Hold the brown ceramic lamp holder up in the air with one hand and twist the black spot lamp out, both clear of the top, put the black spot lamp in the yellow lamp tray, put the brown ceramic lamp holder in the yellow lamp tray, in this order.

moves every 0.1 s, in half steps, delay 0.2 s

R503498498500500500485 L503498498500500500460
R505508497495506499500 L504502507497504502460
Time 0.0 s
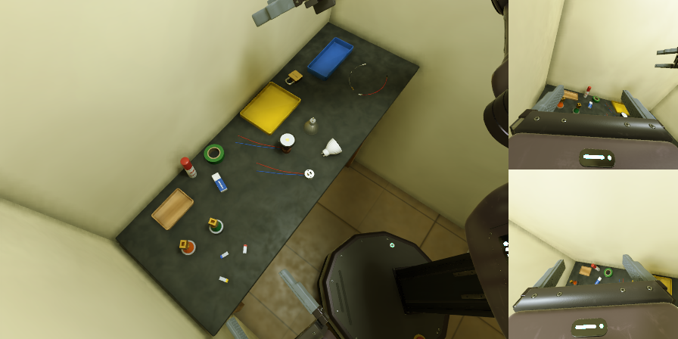C565 R498593378413550499523543587110e622594390 L492628258438507578572466560110e596663185

R510526494484516496500 L506508522491510505460
R515544494474526492500 L508514537485516506500
R518556492468532488500 L510520545482520508460
R520562491462536487500 L510522550478522510468
R520564491461540488500 L510522554478524510500
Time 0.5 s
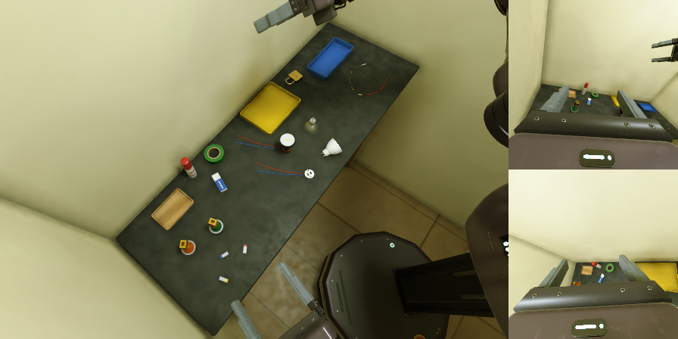C565 R500600378416554504537553576095e624594390 L493631264445512583579473556084e592662184

R522566490461540488500e494500501 L513524555477524509500e446482510
R523568487461540488500e489500502 L513524555475524510500
R521566488461540488500e489498504 L513522555476526511500
R523568487460538486500 L512524553478526510500
R523568487460538486500 L510524554478524510500
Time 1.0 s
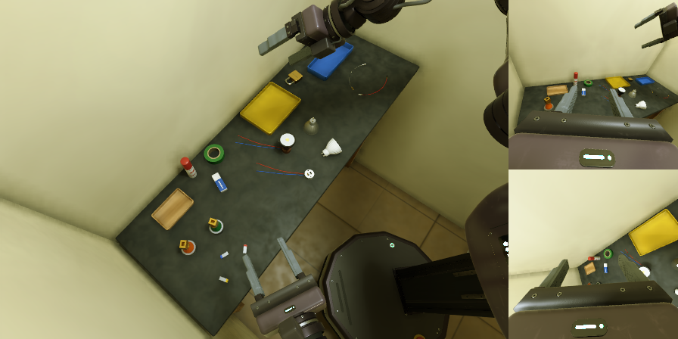C565 R505619375426566511565568533095e624594390 L496638280463526589591492540060e578657185

R523566487460540486500 L512524553476524511500
R523566487461540488500 L511524551476524511500
R523566487461538488500 L511522551477524509500
R523566484460538486500e491504505 L511522551475524510500
R522564485460540486500 L511524551476524511500
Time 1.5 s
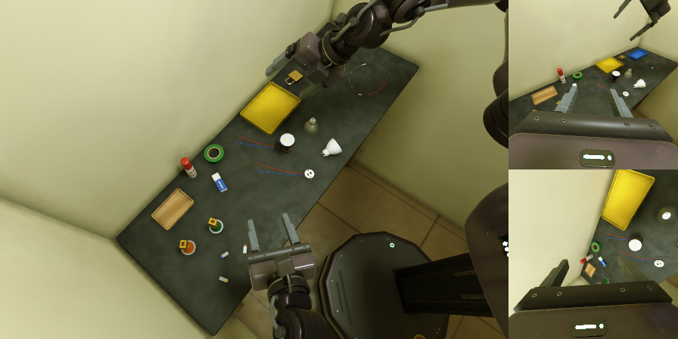C565 R510639372438578508576562479095e622592390 L498645295481543588598508517060e563650191

R522564485461540488500 L511524551478524510500e447448535
R522566483461538488500 L511524551478524510500e446438534
R522564483461538488500 L510522550476524511500e446430538
R522564485461540488500 L511522547476524511500e454432552
R522560485462538487500 L509520543478522510500
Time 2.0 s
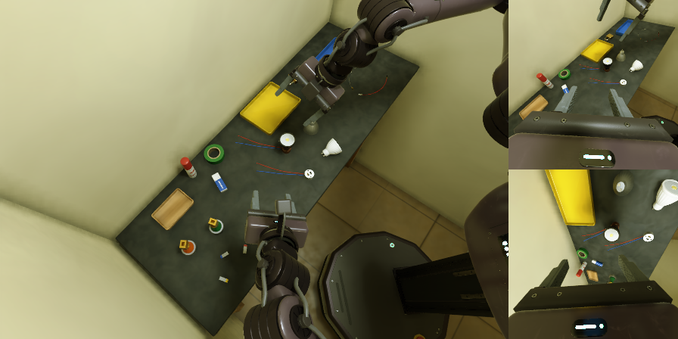C565 R515657368450587497565535433095e621593390 L500652310496561579598519491060e549636200

R519554485465534488500 L510518541482520508500
R515544487472526491500 L507516533485516506500e480448553
R511532491480520493500 L507512524487512505500e485452541
R508518491486512496500 L503506512491508505500e491466528
L502500503
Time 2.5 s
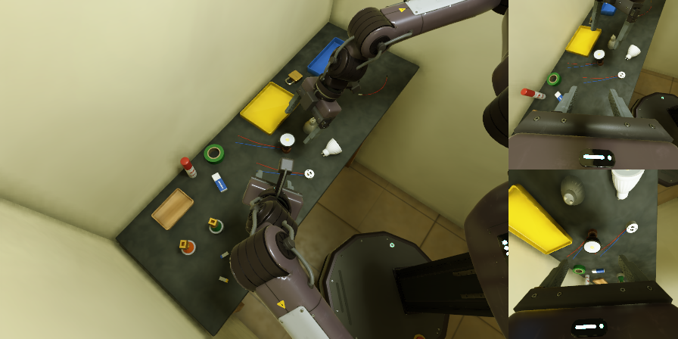C565 R520673365457589484542504409095e621593391 L502658322504574567592522469060e540621214

R503498498
hold
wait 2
L503498498
R502496496 L507498496
hold
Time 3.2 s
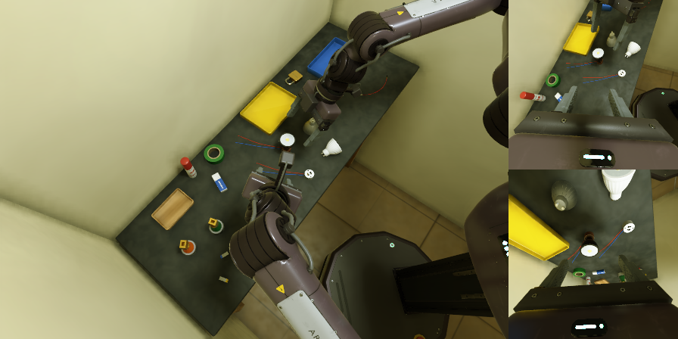C565 R520674365457588482539500408095e621593390 L502658323505576565591523466060e539617217

hold
hold
R492518498500502500471
R484538496
R478550494 L502498499
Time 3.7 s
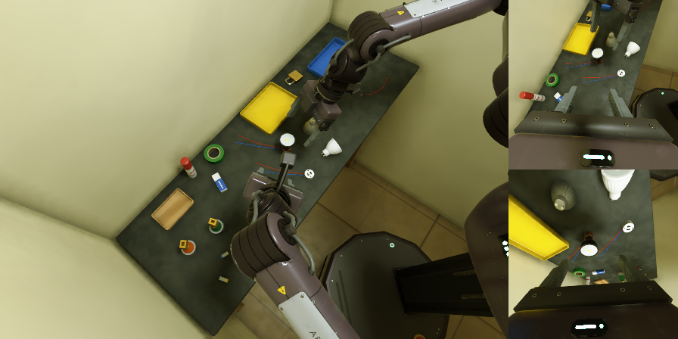C565 R520674364457588482539500408095e621593390 L502658323505576565591523466060e539617217

R475552493
R478544494
R486532496
R495516499501500502500
hold
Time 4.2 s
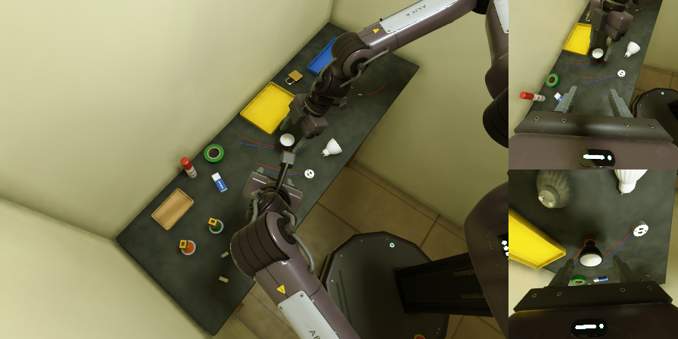C565 R514687363457589482538499408067e610593393 L502658323505576565591523466060e539617217

hold
hold
R501498497500500500475
hold
hold
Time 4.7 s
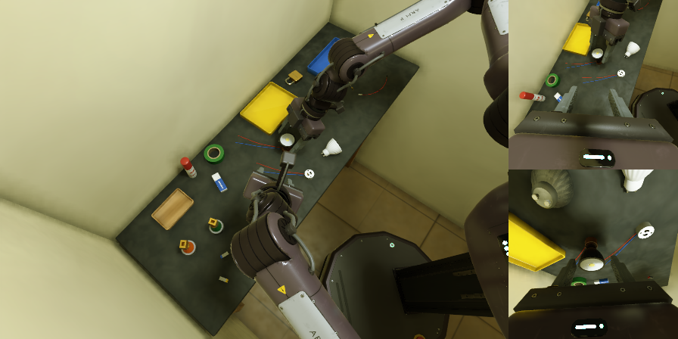C565 R513689363457588482538500408066e608593393 L502658323505576565591523466060e539617217

hold
hold
hold
R503494498e502506499
R503474498e511508498
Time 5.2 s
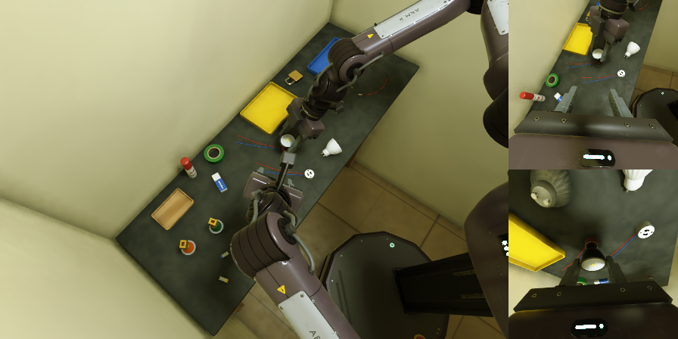C565 R513689363457588482538500408048e608593393 L502658323505576565591523466060e539617217

R502448499500500500490
R502428496
R499416491499498503500 L503498498502500499500
R495414475496494509500 L503496498505500497500
R491418457492488514500 L502496499510502497500e499500494
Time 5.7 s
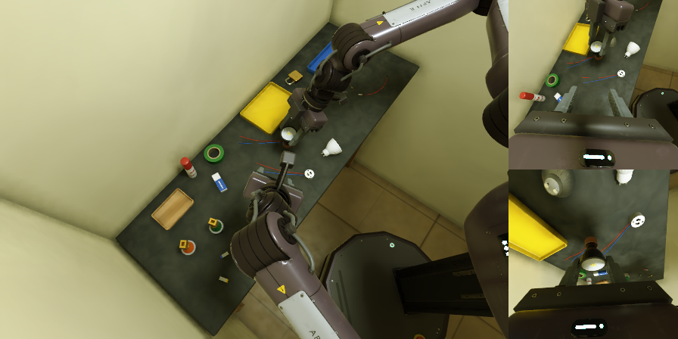C565 R513677363457588482538500408048e612594393 L502658323505576565591523466060e539617217

R488436440490482519500 L503496501514504496500
R485454430490480522500e511512496 L504494502516504495500e498502492
R485462426488480523500 L505494504515504494500
R487464429486480524500 L504494502515504494500
R489468437488482523500 L503496501516504495500e501504490
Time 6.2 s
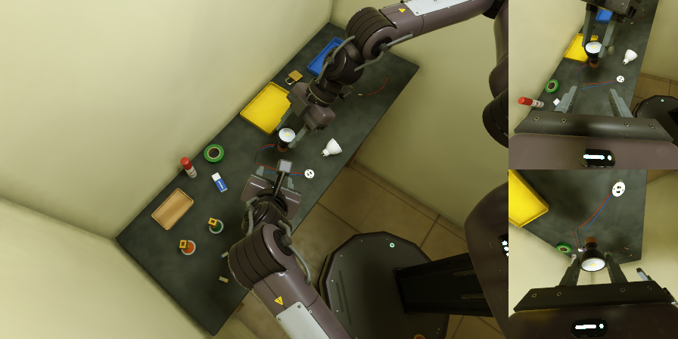C565 R509660349447578469551500414048e618595391 L502658324510568573591523466060e539618214

R490472443490484519500 L504494500514502496500
R494476453493486516500 L504494500511502496500e499498494
R496482465493490511500 L504496500508502498500
R499490482 L502498499504502500500
R501494495499498503500 L504498500502500499500
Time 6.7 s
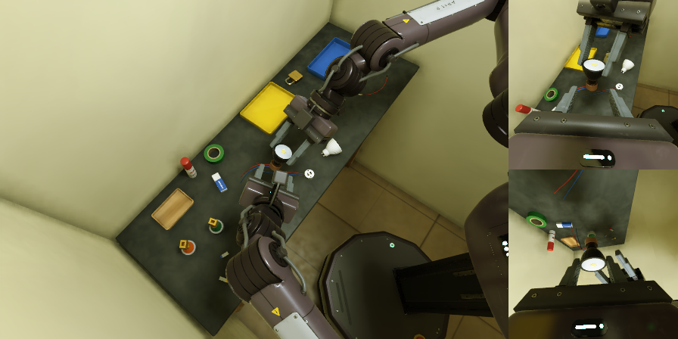C565 R506653334440565453563503423048e619597391 L503657324515558580591523466060e539620211

R503498498501500502500 L503498498
hold
hold
hold
hold
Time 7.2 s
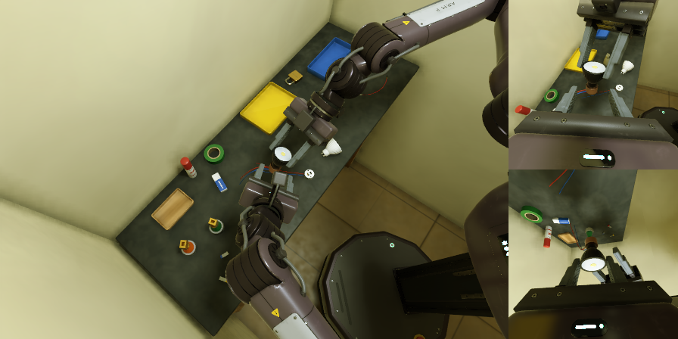C565 R506652332439563452564503423048e619597391 L503656325515557581591523466060e539620210

hold
hold
hold
hold
hold
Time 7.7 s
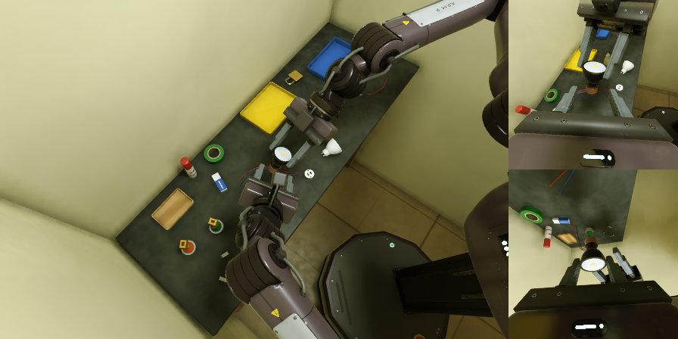C565 R506652332439563452564503423048e619597391 L503657325515557581591523466060e539620210

hold
hold
hold
hold
hold
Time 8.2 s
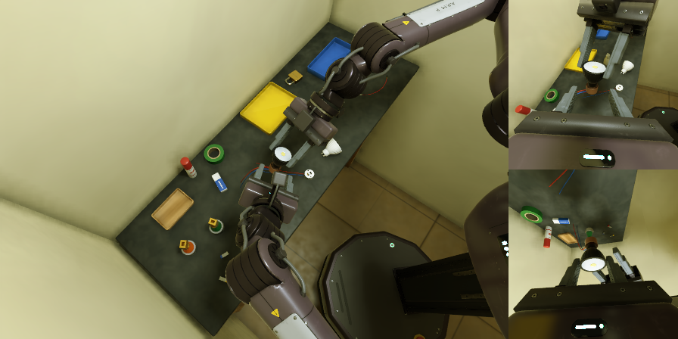C565 R506652332439563452564503423048e619597391 L503656325515557581591523466060e539620210

L506512518501502502483
L507524535502502503500e500492532
L509524539502502503500e501488530
L505518529502500503500e498488524
L504508514e499492514
Le500496507
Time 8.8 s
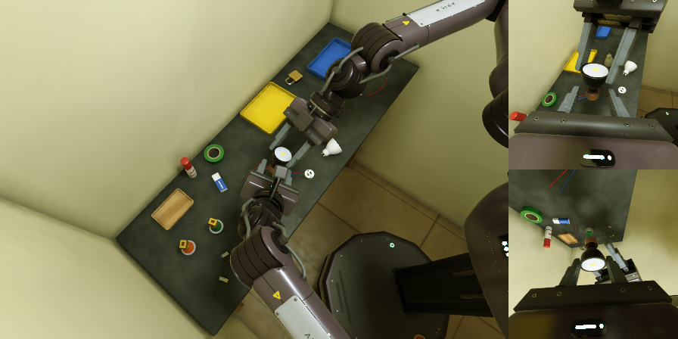C565 R506652332439563452564503423048e619597391 L504661331515557581591525465045e539619215

hold
hold
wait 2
L503498498500500500477
L503498498
hold
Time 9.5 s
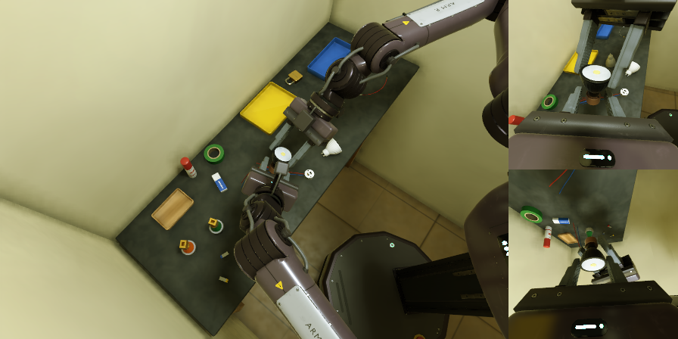C565 R506652332439563452564503423048e619597391 L504662333515556581590525466043e539618216

hold
hold
hold
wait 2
R503498498503494501500
R503498498506484503500 L502498499501500502490
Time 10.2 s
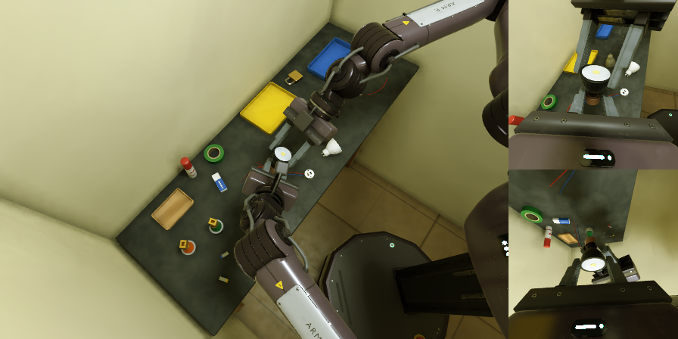C565 R506652332439563452564503423048e619597391 L504662333515556581591525466027e539618216

R502498496510474506500
R504498495511468507500
R504498495511466507500e472498507
R505498497511464507500 L503498498
R505496497513464506500
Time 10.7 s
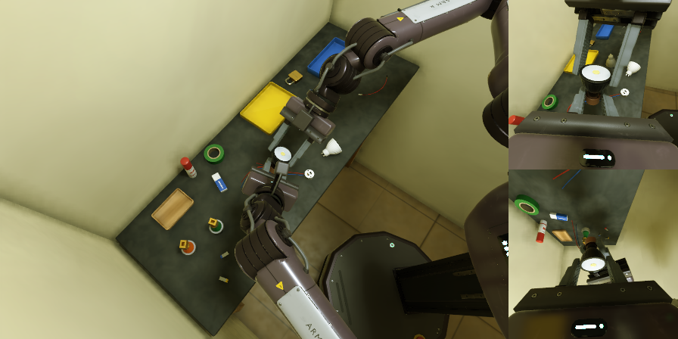C565 R506652332445564446576510436048e616596392 L504662333514556581590526466027e539618216

R504498495514466508500
R504498495512466509500
R505498497511466507500
R505498497511466507500
R505498497511466507500
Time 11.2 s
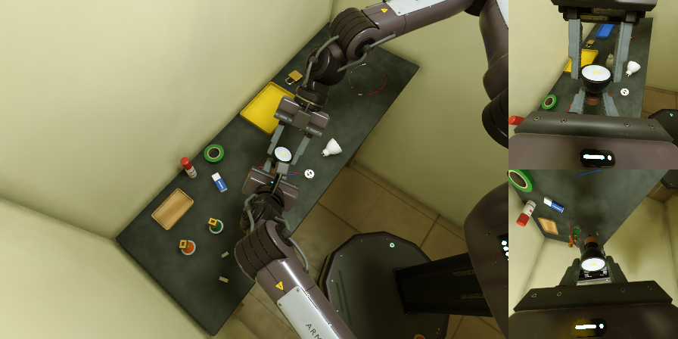C565 R506652332460568439591523466048e608594393 L504662333514556581590526466027e539618216

R505498497511466507500
R505498497512466509500 L502498499502500499500
R505498497511468507500
R505498497508472507500
R505496497505480504500
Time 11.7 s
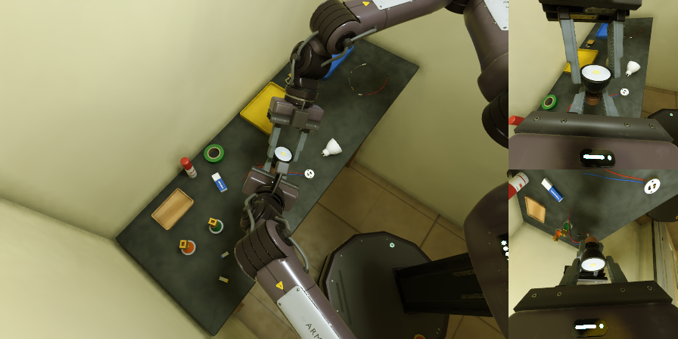C565 R507652332475573436595532500048e598593394 L504662333514556581590526466027e539618216

hold
R506494499501498502500 L503498498
R506492499 L503498498500500500500
R507488500
R507488500
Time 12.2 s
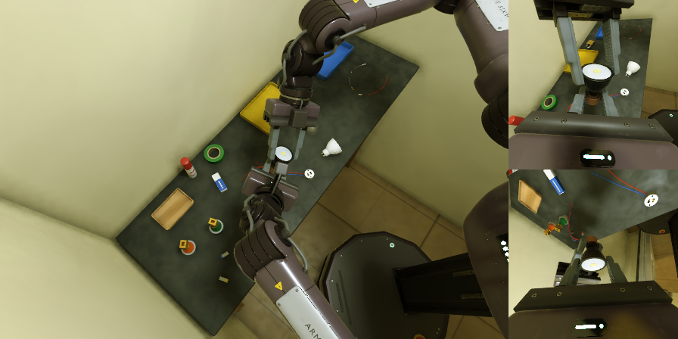C565 R507652332482576437592535516048e594593394 L504662333515556582590526466027e539618216

R504490500
hold
R502496499
hold
hold
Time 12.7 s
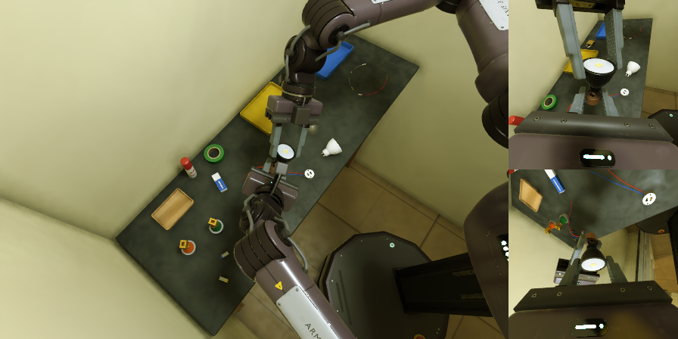C565 R508650332482576437592535516048e595593394 L503662333515556582590526466027e539618216

R511478507502500499500
R519462521505500501500
R517486546521498504500
R509524568535496505500
R502546580542494506500
R501552585547494505500
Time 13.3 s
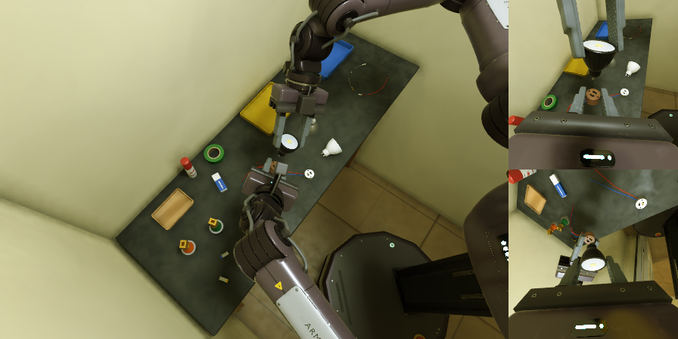C565 R511646338481580443592535518048e598593394 L504662333515556582590526466027e539618216

R502552587547494505500 L503500501499500503500
R502550587548494507500e497506499 L504500502e498488508
R503548589548496507500 L505502504499500505500e494486510
R501546590546496508500 L503502505499500505500e496486509
R501548590548494507500 L504504507499500505500
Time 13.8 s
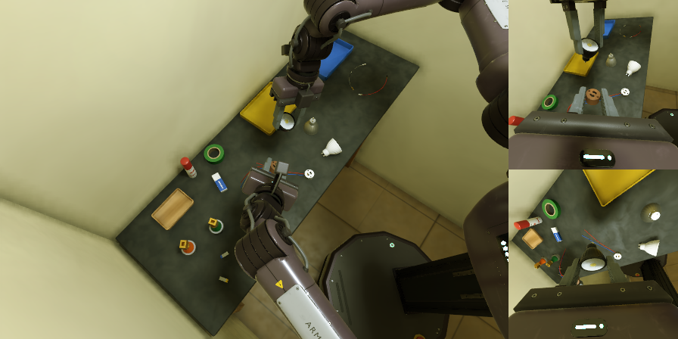C565 R511660362479595478589528537048e597593394 L503663333514557581590526466027e539618216

R500546588548494507500 L504504507497500506500
R502546587548496507500 L503504505497500506500
R502544587547496510500 L500502504499500505500
R500546588546494508500 L502502503499500505500
R498548584543494507500 L503502505499500505500
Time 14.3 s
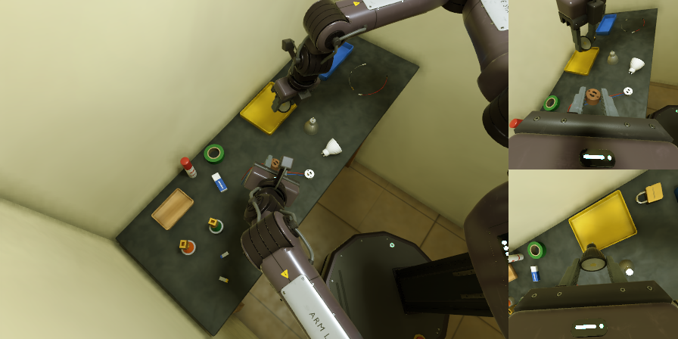C565 R510673386473594519585514551048e598593394 L504664336511559580589531465027e539616218

R493556568534496506500 L503502505499500505500e497486511
R491562549521498504500 L502502503e496484509
R490558531 L503502501499502503500
R491548517 L503502501499502503500
R497536506 L503498501499500503500
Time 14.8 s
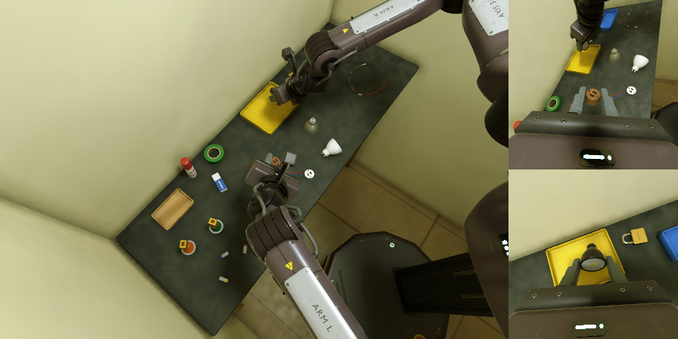C565 R508688407467582548582500557048e595593394 L503665338509561579587534464027e538614219

R503524501
R503510498
hold
hold
hold
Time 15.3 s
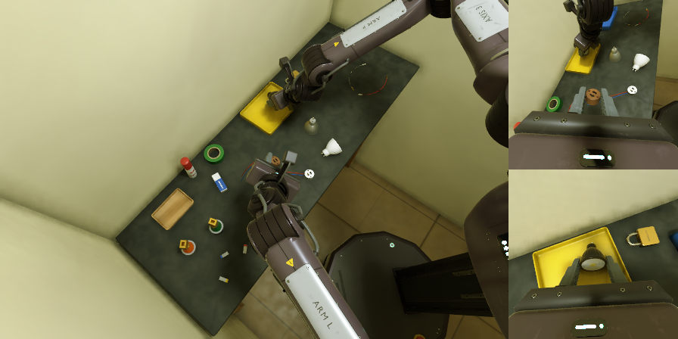C565 R507697409466581549582500557048e590594394 L504666338508561578586535464027e538613219

R502498499500500500500
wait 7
R502496499500500500512
R502498499
hold
hold
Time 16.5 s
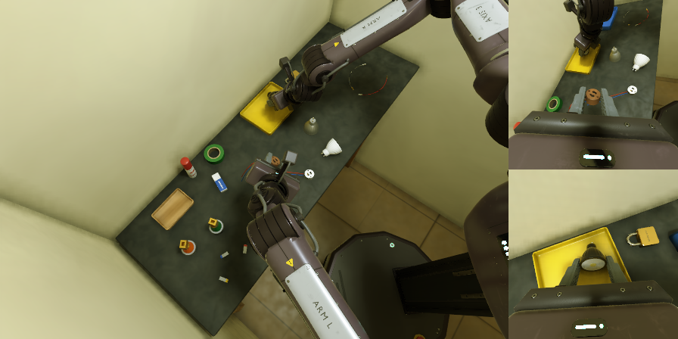C565 R507697409466580549582500557048e590594394 L503666338508562578586535464027e538613220

hold
R507482492
R512460484499500498500
R515440473497498499500
R515426459496494500500
